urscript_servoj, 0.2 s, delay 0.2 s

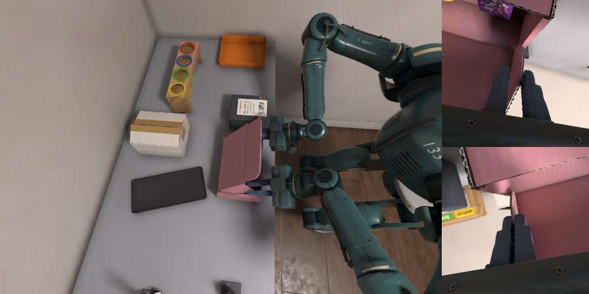R joints 102 19 -115 118 -159 89 117, 528 -46 114, 94 -3 -34, 4 100 3, 2. L joints 119 39 -124 129 -143 70 111, 514 145 131, 84 1 -54, -4 100 -4, 16. Torso joints 259. Base. Camera 560 298 756, 9 -41 -91, -99 -11 -5
servoj([1.7760, 0.3380, -2.0132, 2.0657, -2.7709, 1.5559, 2.0395]) # right
rq_move(250) # right
servoj([2.0829, 0.6743, -2.1700, 2.2433, -2.4956, 1.2201, 1.9316]) # left
rq_move(217) # left
set_torso([0.259])
set_base([0.000, 0.000, 0.0000])

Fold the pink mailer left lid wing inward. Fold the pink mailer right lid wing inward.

servoj([1.7773, 0.3371, -2.0120, 2.0652, -2.7695, 1.5594, 2.0396]) # right
rq_move(255) # right
servoj([2.2335, 0.9650, -2.1537, 2.2657, -2.1945, 1.0244, 1.2929]) # left
set_torso([0.257])
